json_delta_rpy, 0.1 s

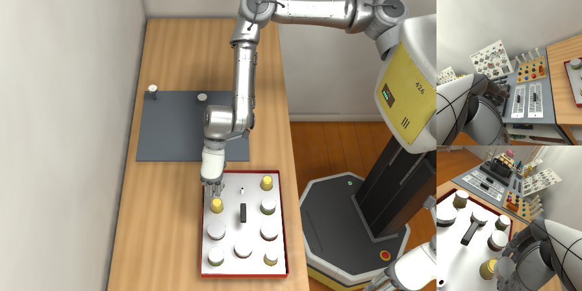R 672 14 139, -1 0 -100, 44 90 -1, 32, tips 14 25 134, 26 73 135, 6 73 135, -11 47 60. L 384 450 361, 0 0 -100, -95 -30 0, 104, tips 9 10 133, 25 -112 135, 6 -113 135, -11 -113 131. Base. Camera 809 595 1268, -13 -54 -83, -97 24 0

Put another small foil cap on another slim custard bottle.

{"right": {"position": {"x": 1.8, "y": 6.7, "z": -6.0}, "grip": 0.17}}
